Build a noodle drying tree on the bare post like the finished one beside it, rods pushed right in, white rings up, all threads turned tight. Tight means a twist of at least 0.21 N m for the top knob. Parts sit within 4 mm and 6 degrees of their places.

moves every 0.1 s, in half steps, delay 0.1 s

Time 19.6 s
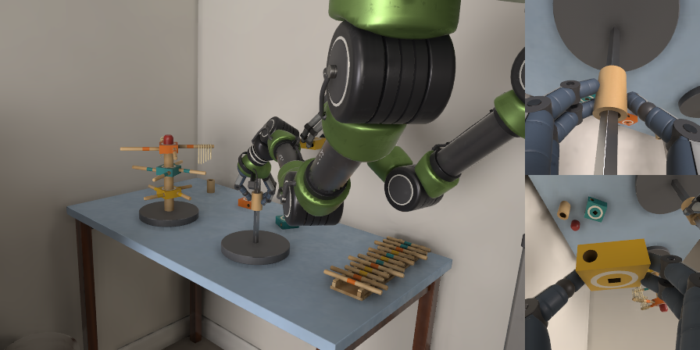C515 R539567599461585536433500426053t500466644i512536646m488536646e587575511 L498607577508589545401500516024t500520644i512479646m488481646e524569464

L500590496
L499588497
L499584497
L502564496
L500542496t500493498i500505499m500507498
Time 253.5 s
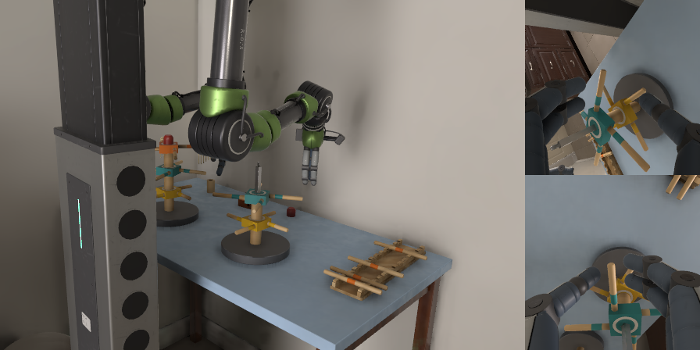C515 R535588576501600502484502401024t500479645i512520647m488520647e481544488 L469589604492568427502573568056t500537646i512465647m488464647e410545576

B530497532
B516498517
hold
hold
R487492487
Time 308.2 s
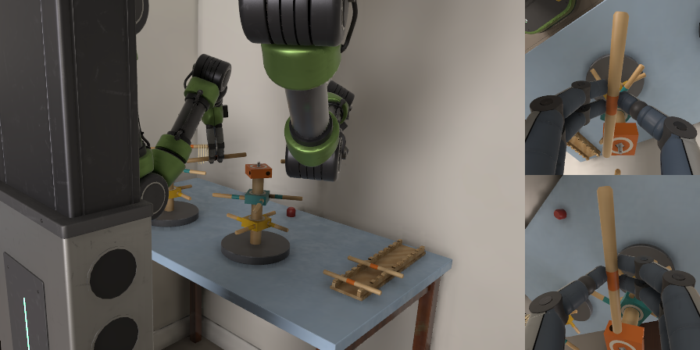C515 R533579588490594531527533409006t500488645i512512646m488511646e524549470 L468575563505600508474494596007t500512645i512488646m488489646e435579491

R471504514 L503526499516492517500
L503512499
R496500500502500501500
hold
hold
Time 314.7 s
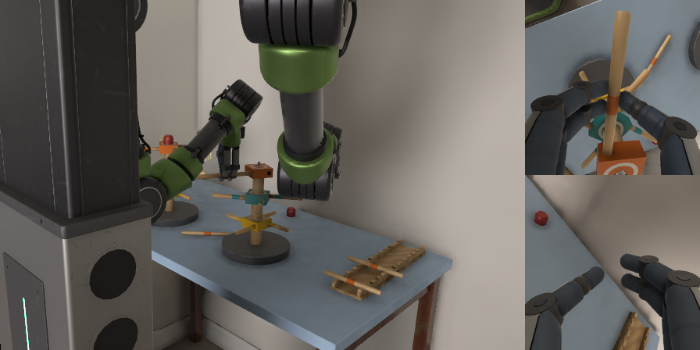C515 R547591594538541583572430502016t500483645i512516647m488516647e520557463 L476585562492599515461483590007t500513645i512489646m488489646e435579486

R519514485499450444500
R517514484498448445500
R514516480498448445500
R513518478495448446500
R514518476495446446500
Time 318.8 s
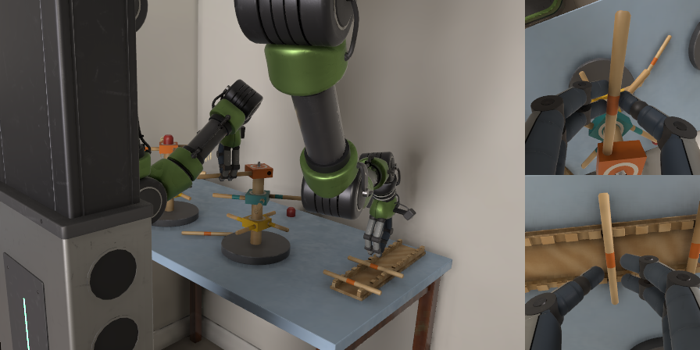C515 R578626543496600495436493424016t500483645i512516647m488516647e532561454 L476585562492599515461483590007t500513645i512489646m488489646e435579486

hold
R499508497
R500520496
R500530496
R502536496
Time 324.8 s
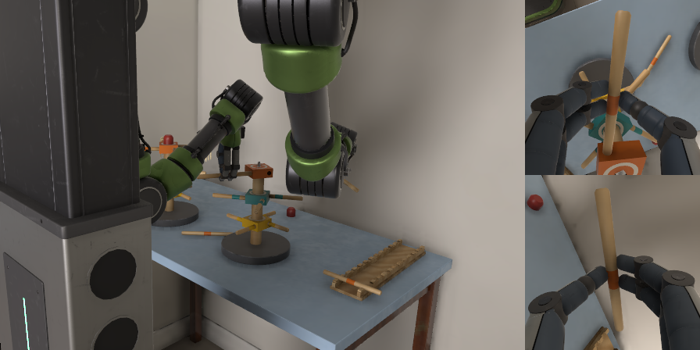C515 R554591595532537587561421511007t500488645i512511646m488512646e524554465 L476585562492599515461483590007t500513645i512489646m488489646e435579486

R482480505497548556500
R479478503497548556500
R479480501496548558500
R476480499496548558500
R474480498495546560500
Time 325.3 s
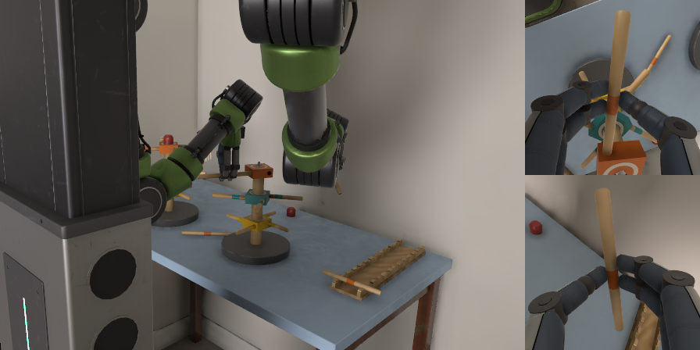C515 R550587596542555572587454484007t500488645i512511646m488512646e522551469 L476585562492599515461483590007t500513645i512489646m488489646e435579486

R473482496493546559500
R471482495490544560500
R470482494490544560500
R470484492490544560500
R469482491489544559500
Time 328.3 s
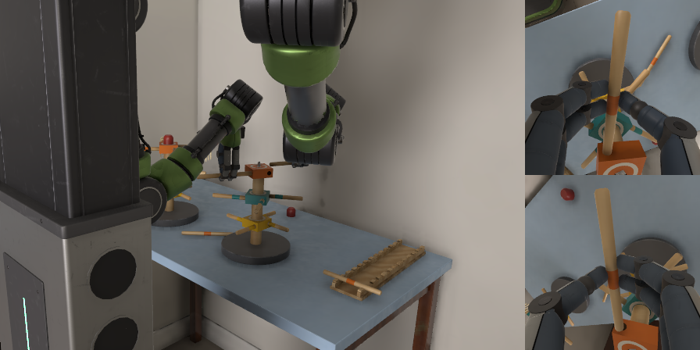C515 R526582593487594531537534413007t500488645i512511646m488512646e522543476 L476585562492599515461483590007t500513645i512489646m488489646e435579486

R491510491
R491504491
hold
hold
hold
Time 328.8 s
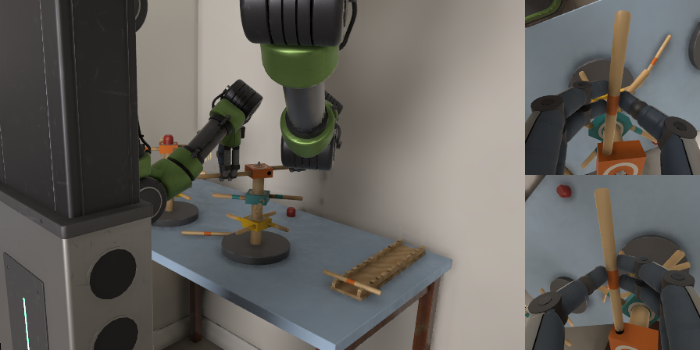C515 R524585592486594532536535413007t500488645i512511646m488512646e521545474 L476585562492599515461483590007t500513645i512489646m488489646e435579486

hold
R497498496t500516492i500487494m500487495 Lt500484493i500513495m500512495
Rt500521489i500483492m500484493 Lt500480490i500516493m500516493
R494498495 Lt500479489i500516492m500516492
R495498493m500483493 Li500517492m500517492
R492498494i500482492 L504498497t500480490
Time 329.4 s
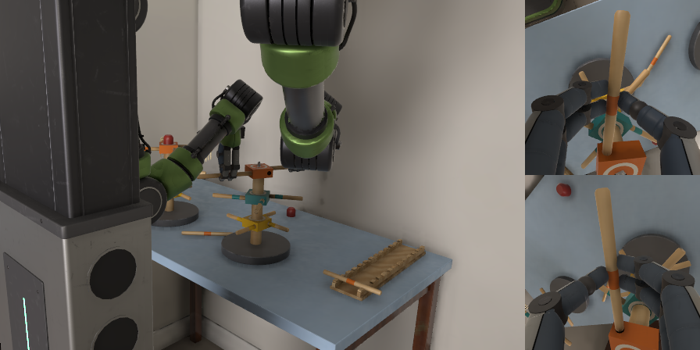C515 R523585592486594532536535413006t500489644i512511646m488512646e521545474 L476585562492599515461483590005t500512645i512490646m488490646e435579486

R492498494
R492498494 L505498498
R488500492 L506498501
R486500493 L508498502
R484500492
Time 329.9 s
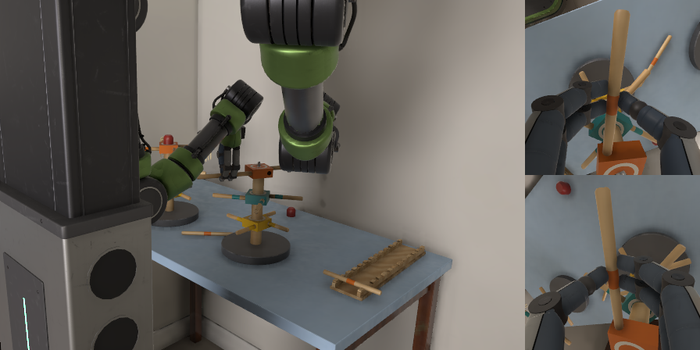C515 R522585591486594532536535413006t500488644i512511646m488511646e520546473 L476586562492599515461483590005t500512645i512490646m488490646e435579486

L509496500
hold
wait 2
R496498496t500523488i500480491m500481491 L503498499t500477487i500520490m500519490
R499498497t500519490i500483492m500484492 Lt500480490i500516492m500516492
R499498497500498500500t500507497i500494498m500494498 Lt500493497i500506498m500506498
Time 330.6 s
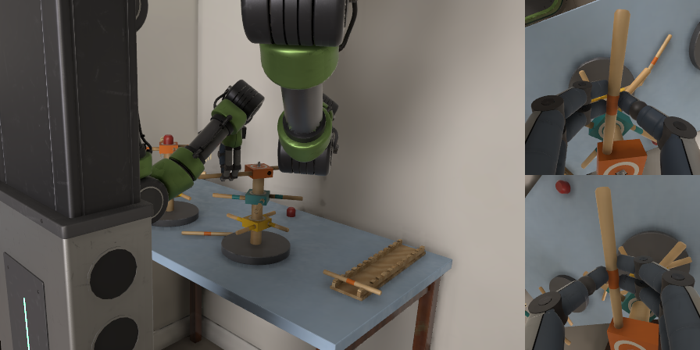C515 R521585591487594532536535413006t500489644i512511646m488511646e520547473 L477586562492599515461483590005t500512644i512490646m488490646e436579486

R499498497t500499500i500501500m500501500 Lt500501500i500499500m500499500
Rt500498500i500502500m500502500 Lt500502500i500498500m500498500
Rt500497500i500503500m500503500 Lt500503500i500497500m500497500
Rt500496500i500504500m500504500 Lt500504500i500496500m500496500
Rt500494500i500506500m500506500 Lt500507500i500493500m500494500
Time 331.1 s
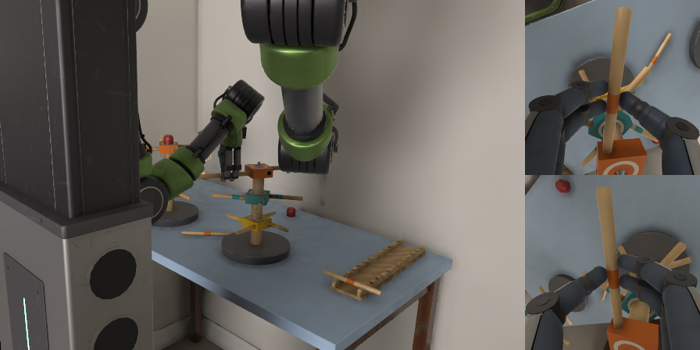C515 R521585591486594532536535414011t500486645i512514646m488514646e520546473 L477586562493599515461483590010t500515645i512487646m488487646e436579486

Lm500494500
Rt500496501 Lt500503501
Lm500498501
R503498499 L498498495m500499501
R516498504504500502500 L485498490
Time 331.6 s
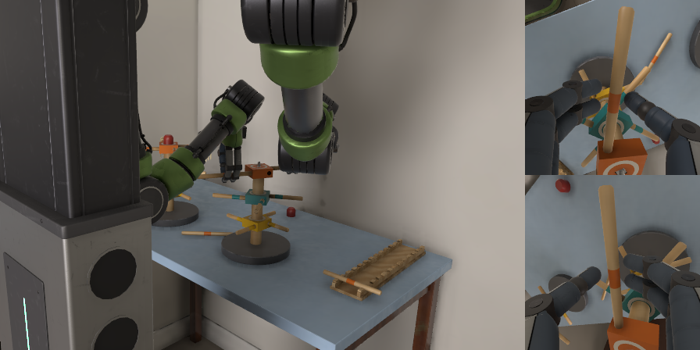C515 R521585591486594532536535414023t500479645i512520646m488520646e520546473 L477586562493599515461483591023t500521646i512481646m488480646e436579486

R533500510507500504500 L469498482
R549502513512498504500 L452500476
R558502518515498505500 L443500472500498500500
R564502520517498506500 L436500471
R564502520517498506500 L437500469501498498500
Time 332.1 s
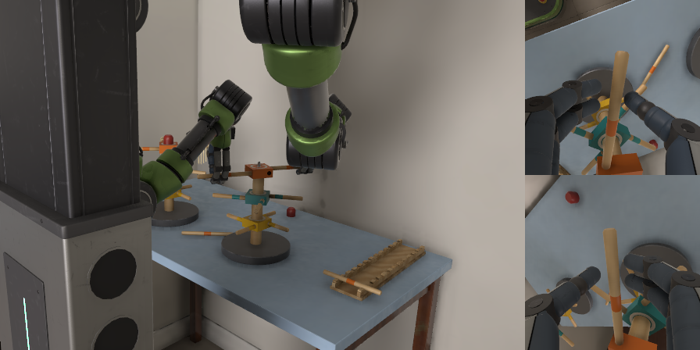C515 R530586595483591538536541417024t500479646i512520646m488520646e524544474 L469586559493599515461483590024t500521646i512481646m488480647e431580482

R564506514515498505500 L444500465
R561508503512500504500 L453502459
R547512490507500504500 L471502459
R531512482 L489502463
R515508483 L499502475
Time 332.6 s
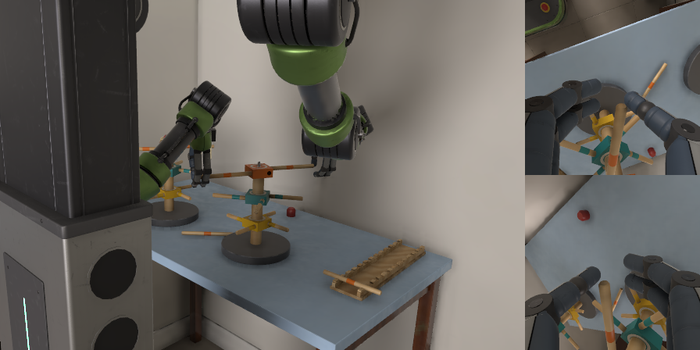C515 R542588597480587546535550421024t500479646i512520646m488520646e532539476 L458586551494599515460483590024t500521646i512481646m488480647e422580472

hold
R503500495
hold
hold
R496494494500502500500 L503496499502502501500
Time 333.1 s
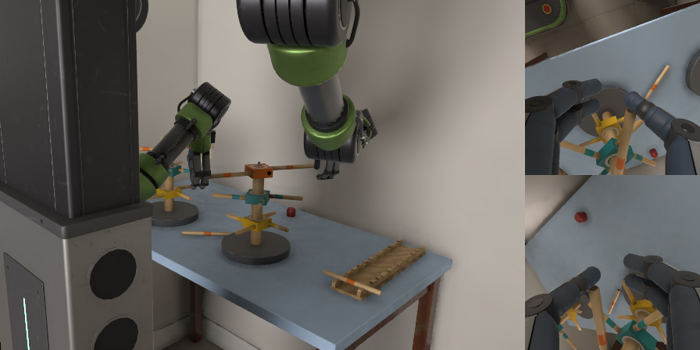C515 R544589596480586546535550421024t500479646i512520646m488520646e533541475 L458587549493599515460483590024t500521646i512481646m488480647e420580470

R494492490500504500500 L504494500502504501500
R492492489500504500500 L508496502
R491494491 L509496500
R490496497501500498500 L512496499500498500500
R488498501500496500500 L515494496500496500500
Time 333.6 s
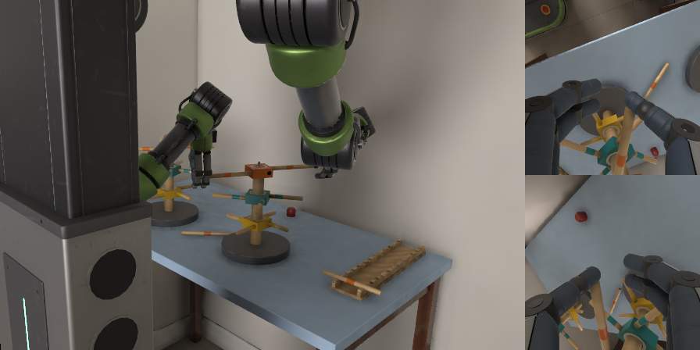C515 R542588595481587546534550420024t500479646i512520646m488520646e532543473 L459586550493598516461483591024t500521646i512481646m488480647e420580471

R487498500 L519496498t500501500
R483498494 L520496501
R479500489 L521498504
R473500487 L520496505
R471500486 L520498505t500499499
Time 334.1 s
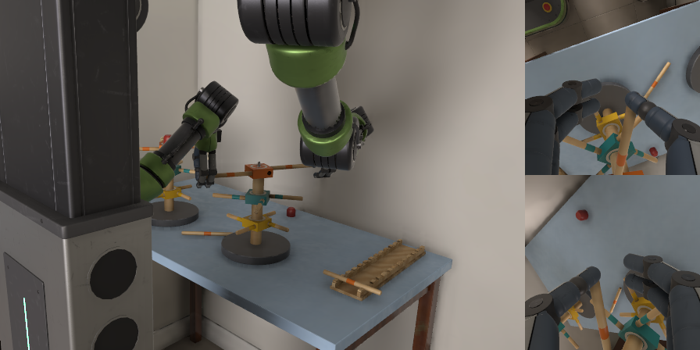C515 R541587595481586546534550421024t500479646i512520646m488520646e531544473 L462586550492598515459483590025t500522646i512481646m488480647e422580473

R470500488 L519498507
R470500488 L521498508
R471502486 L521496508
R471502486 L521496506
R473500487 L520498505
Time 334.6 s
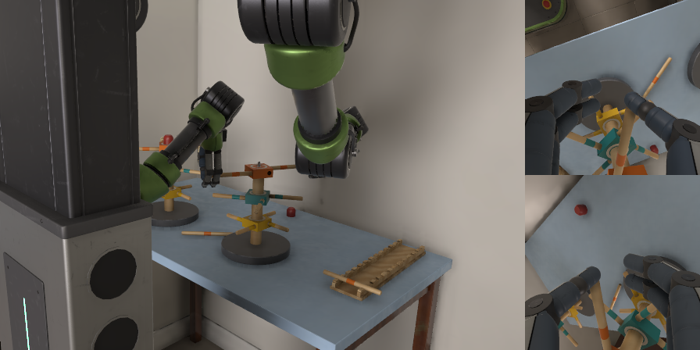C515 R537587593481587546534550420024t500479646i512520646m488520646e529547471 L465586551492598515459483590024t500521645i512481646m488480647e425580475

R475500488 L518498504
R477500488 L515498505
hold
hold
Lt500500501
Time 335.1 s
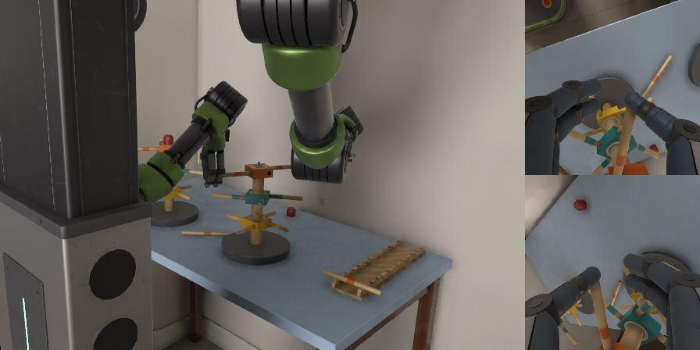C515 R534587592481586546534550420024t500479646i512520646m488520646e527549469 L467586552492599515459483589024t500521645i512481646m488480647e426580477

R489502495
L513496502
hold
R495502497 L507498499t500499500
R498502499 L501498498
R506500501 L496498496
R513500502 L492496494
R511498501 L492496494t500499499
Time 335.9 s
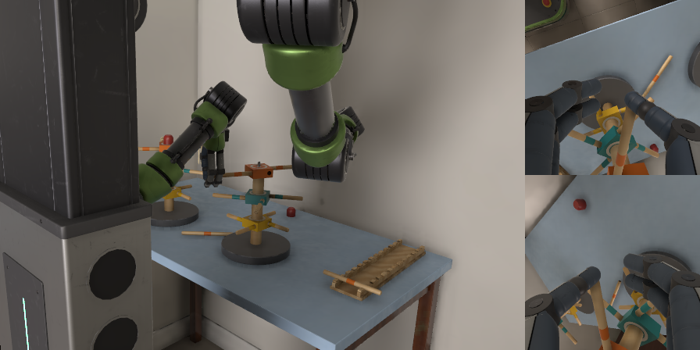C515 R535588592480587546534550421024t500479646i512520646m488520646e527548470 L466586552493599516459483590024t500521646i512481646m488480647e426580476

hold
hold
Lt500501500
hold
hold
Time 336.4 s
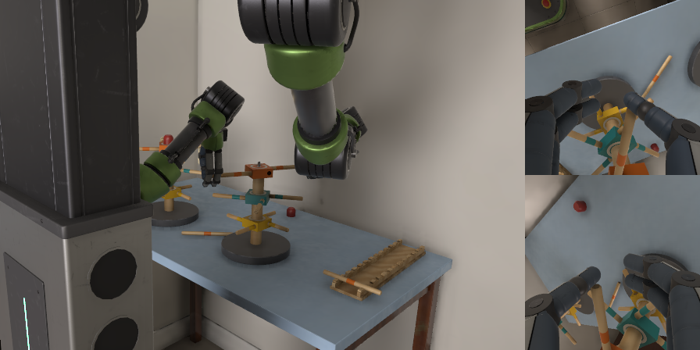C515 R536588593480587546535550421024t500479646i512520646m488520646e528547470 L466586551493598516460483590023t500521645i512481646m488480647e425580476

hold
L499500497
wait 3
L499498497
hold
hold
Lt500503501i500497501m500497500
Lt500516505i500484505m500484504
Lt500532505i500468505m500466504
Lt500543501i500454500m500454500
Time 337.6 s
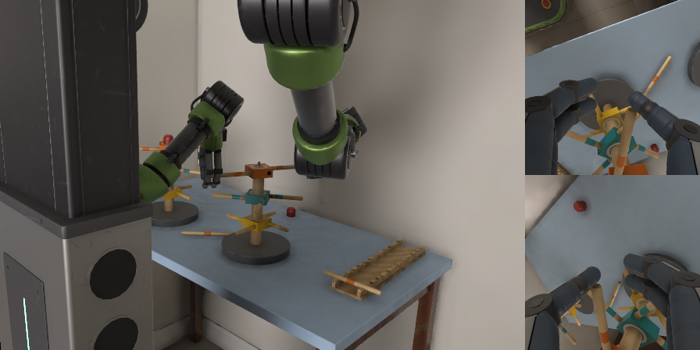C515 R536588593480587546535550421024t500479646i512520646m488520646e528547470 L465586551493598516460483590041t500530648i512472649m488472649e425580475

Lt500538496i500463497m500464497
Lt500525495i500474495m500475495
hold
hold
Lt500502499
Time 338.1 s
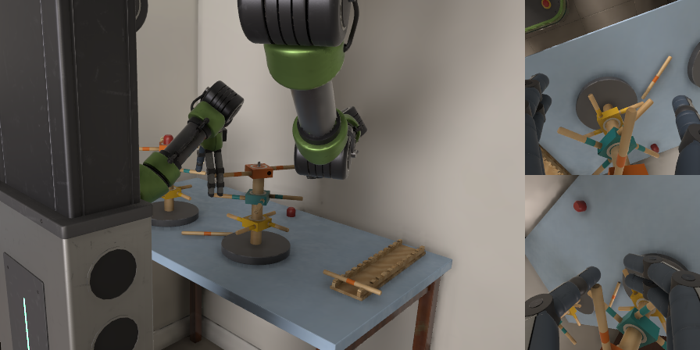C515 R536588593480587546535550421024t500479646i512520646m488520646e528547470 L465586551493598516460483590126t500574646i512427647m488427647e425580475

R504488491
R511468483
R524448470t500501500 L487500503496502498500t500492500i500508500m500508500
R540430455t500509497i500494498m500495499 L469504513492506494500t500488500i500512500m500512500
R565436445t500503500i500497500m500498500 L443512525483512489500t500488500i500511500m500511500
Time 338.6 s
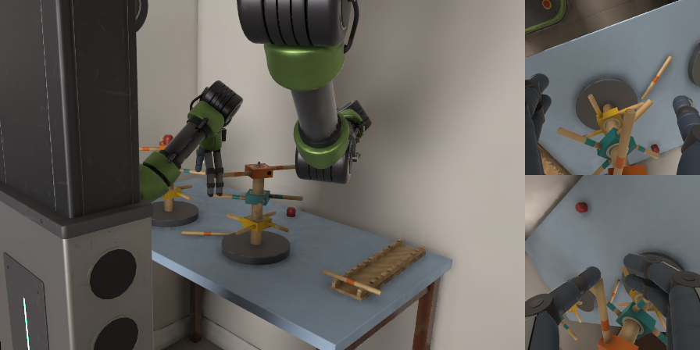C515 R539582590480587546535550421023t500479645i512520646m488520646e529549469 L464586552494599514460484590123t500571646i512431647m488430647e425580475

R596458438498500499500t500507498i500495499m500495499 L417522532477518484500t500489499i500510499m500510499
R615486434t500516493i500487496m500487496 L400528544475522479500t500489500i500510500m500511500
R621500435t500502500i500499500m500499500 L389526557474520476500t500489500i500511500m500511500
R618508438t500507497i500493498m500494498 L401536556478520478500t500488500i500511500m500512500
R609510442t500490505i500507503m500506503 L427564540484522479500t500488497i500511498m500511498
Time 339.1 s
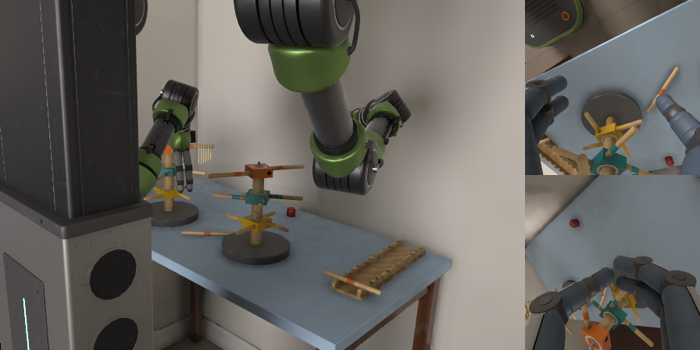C515 R561576577480587546535550421002t500492642i512510644m488511644e537552463 L446591561508600496472506596088t500553646i512448647m488448647e425580475

R593510448i500505502 L465594512493522483500t500489492i500511493m500511493
R573506456 L504614482499520488500t500487486i500512488m500512487
R558504464t500496501 L531622473504516493500t500488487i500512486m500512486
R552504468 L546628483505514498500t500488491i500511490m500511490
R550504471 L547616519509512504500t500489496i500511495m500511496
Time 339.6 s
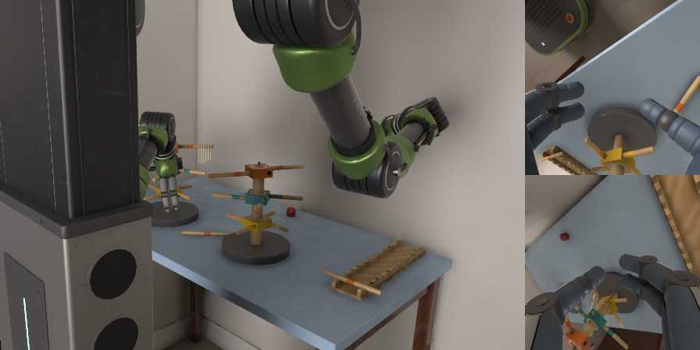C515 R578578567480587545535550421015t500483646i512515646m488516647e546551458 L442613562517598489488513598049t500533632i512467634m488467633e425580469

R546506474 L544594564511510510500t500491498i500510498m500510498
R540504478 L536564603512508512500i500506499m500506499
R535504479 L531538627513508515500t500495500i500505500m500505500
R531502478 L525516633513506515500t500498499i500502499m500502499
R531502478 L523500630511504514500t500492496i500506498m500506498
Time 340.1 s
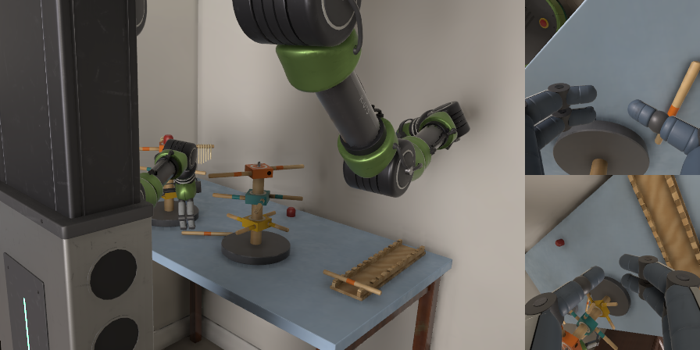C515 R588579562480587545535549421016t500483646i512515646m488516647e551550456 L451631580508600495495506600027t500522629i512478631m488478631e427580479

R531500478 L521498611510502512500t500498499i500502499m500502499
R531500478 L517504587508500511500t500493497i500505498m500505498
R525500481 L510508556505500507500t500503502i500499501m500499501
R513500487 L504506529t500503502
Li500498502m500498502
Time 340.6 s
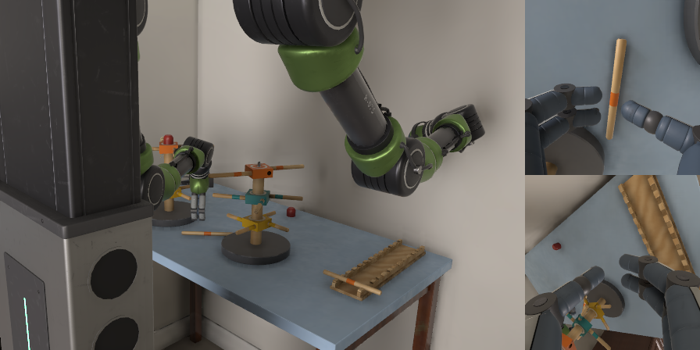C515 R595580558480587545535549421016t500483646i512515646m488516647e554549455 L455632601500600499496501600019t500518627i512482629m488482629e432577499

hold
R499498497
hold
L499502497
L499510497
L499520497
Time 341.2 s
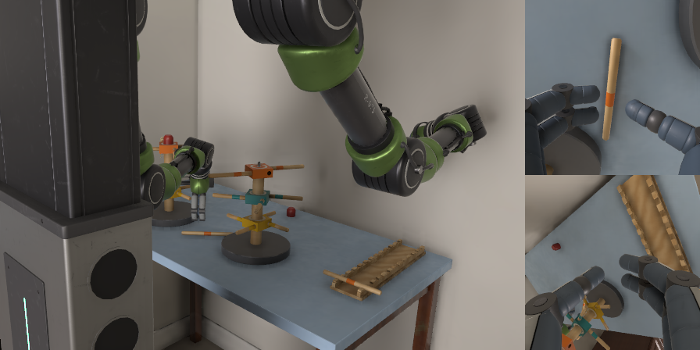C515 R595580558480587545535549420016t500483646i512515646m488516647e555549454 L455632602500600500496500600023t500521629i512480631m488480631e432577500

L499526497500502500500
L499528497
L499528497
L499528497
L499528497
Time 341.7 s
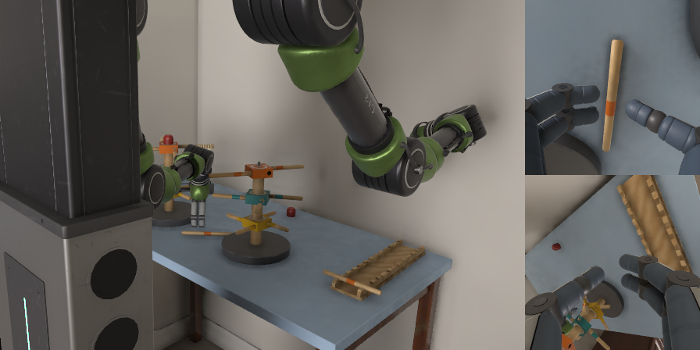C515 R595580558480587545535549420016t500483646i512515646m488516647e555549454 L454638601500600500497500600023t500521629i512480631m488480631e432577500

L499528497
L499528497
L501524498
L501520498
L501512498
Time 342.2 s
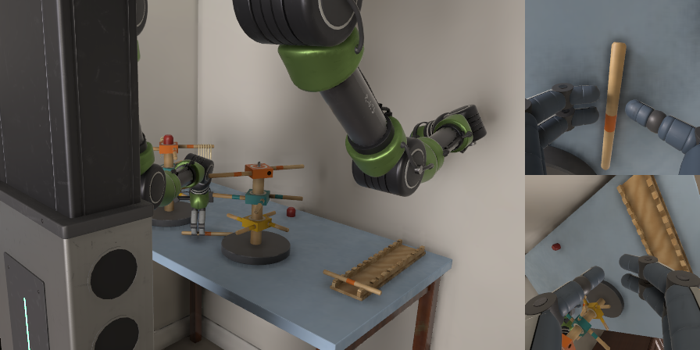C515 R595580558480587545535549420016t500483646i512515646m488516647e554549454 L454645601500600500497500600023t500521629i512480631m488480631e433577501

hold
hold
Lt500500501
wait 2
Lt500496501i500505500m500505500
hold
Lt500495500i500505500m500505500
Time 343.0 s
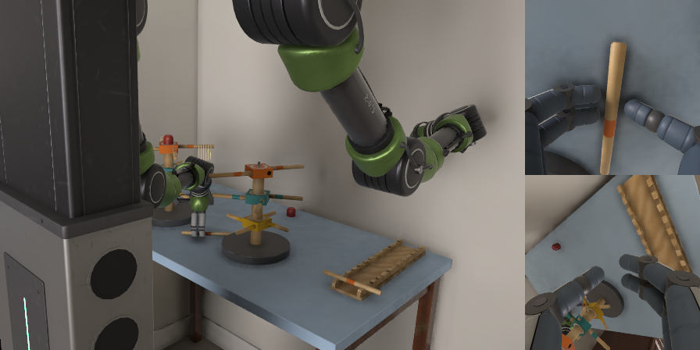C515 R595580558480587545535549420016t500483646i512515646m488516647e555549454 L455646602500600500497500600020t500519629i512482631m488482631e433577501

Lt500495500i500505500m500505500
Lt500495500i500505500m500505500
Lt500496501i500505500m500505500
Lt500501501i500503500m500501500
Lt500499499i500501499m500501499
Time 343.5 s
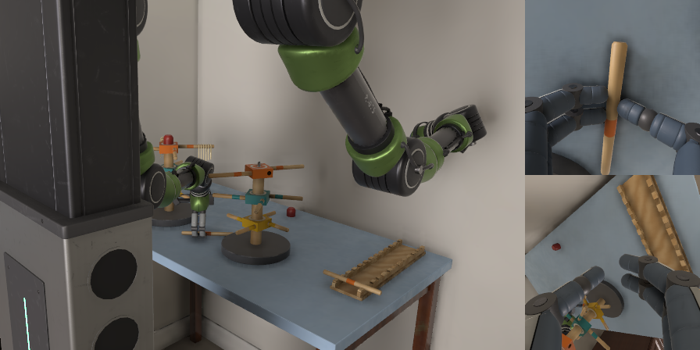C515 R595580558480587545535549421016t500483646i512515646m488516647e555549454 L455646602500600500497500600008t500513630i512488631m488488631e433577501

Lt500497498i500502498m500502498
hold
L499498497i500503498m500503498
L499492497m500503499
L499486497t500497499
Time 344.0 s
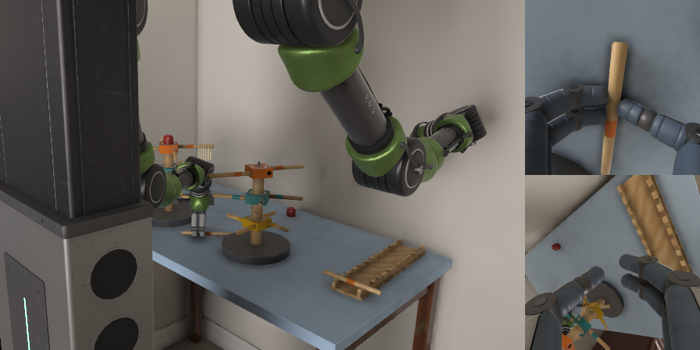C515 R595580558480587545535549420016t500483646i512515646m488516647e555549454 L455646601500600500497500600008t500513629i512488631m488488630e433577501

L498480499
L499480497
L499480497t500498499
L499482497i500501500m500501500
L498482499t500499502i500502502m500502501
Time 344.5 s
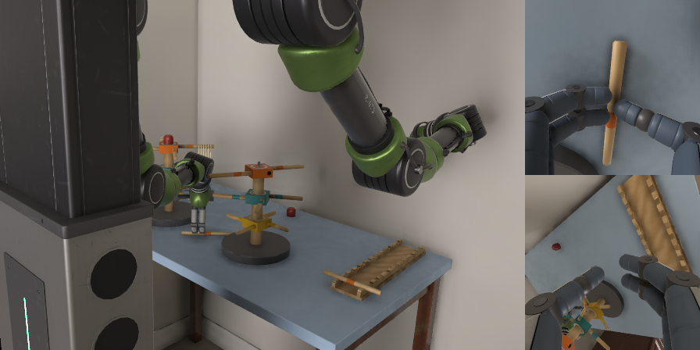C515 R595580558480587545535549420016t500483646i512515646m488516647e555549454 L455642601500600500497500600002t500510628i512491629m488491630e432577500

L500484500t500497502i500503501m500504501
Li500504501m500504501
Lt500500501i500501500m500501500
Lt500498499i500502499m500502499
L499498497t500496498i500503499m500503499
Lt500496498i500503499m500503499
Lm500502499
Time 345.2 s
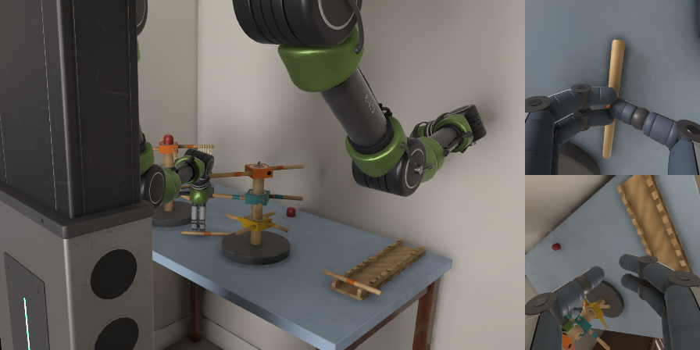C515 R595580558480587545535549420016t500483646i512515646m488516647e555549454 L455640601500600500497500600000t500506629i512495630m488496630e432577500

Lt500502500i500498500m500498500
Lt500509500i500491500m500491500
Lt500514501i500486501m500486501
Lt500513501i500487501m500487501
hold
Lm500496500
